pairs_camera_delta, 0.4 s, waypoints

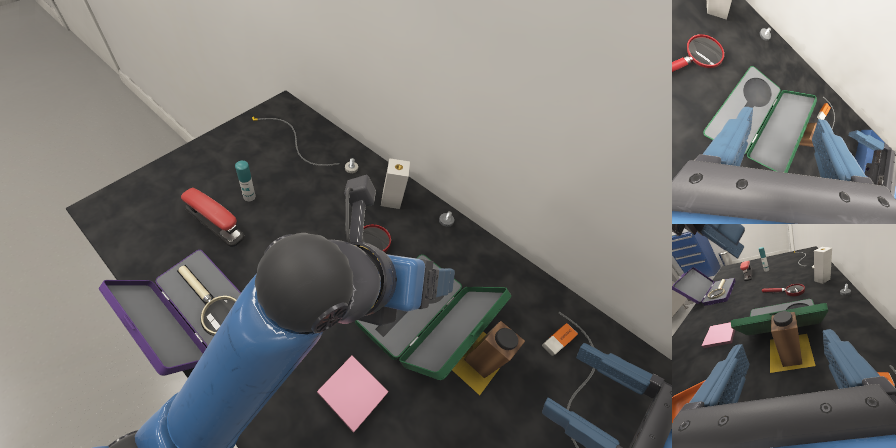R 297 199 475, -66 -36 65, 72 -56 42, 85. L 100 65 478, 56 9 82, 82 8 -57, 69. Base. Camera 619, 3 -58 -82

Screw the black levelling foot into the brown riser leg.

done
